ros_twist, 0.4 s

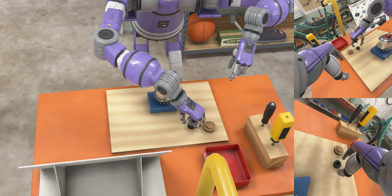R 624 33 46, 0 0 -100, 42 91 0, 24, tips 15 20 124, 15 74 125, 6 43 74, -10 40 66. L 473 201 158, -5 -26 -97, -98 17 0, 33, tips 15 -13 124, 15 -80 126, 6 -44 74, -10 -40 66. Camera 1424 -242 1119, -66 8 -75, 10 99 2

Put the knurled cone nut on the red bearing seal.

right_twist: {linear: {x: -0.021, y: 0.010, z: -0.038}, angular: {x: 0.00, y: 0.00, z: 0.00}}
right_gripper: {position: 0.023}
right_thumb: {thumb_x: 0.002, thumb_y: 0.004, thumb_z: 0.001}
right_index: {index_x: 0.001, index_y: -0.003, index_z: 0.000}
right_middle: {middle_x: 0.000, middle_y: 0.000, middle_z: 0.000}
right_ring: {ring_x: 0.000, ring_y: 0.000, ring_z: 0.000}
left_twist: {linear: {x: 0.000, y: 0.000, z: 0.000}, angular: {x: 0.00, y: 0.00, z: 0.00}}
left_gripper: {position: 0.033}
left_thumb: {thumb_x: 0.000, thumb_y: 0.000, thumb_z: 0.000}
left_index: {index_x: 0.000, index_y: 0.000, index_z: 0.000}
left_middle: {middle_x: 0.000, middle_y: 0.000, middle_z: 0.000}
left_ring: {ring_x: 0.000, ring_y: 0.000, ring_z: 0.000}
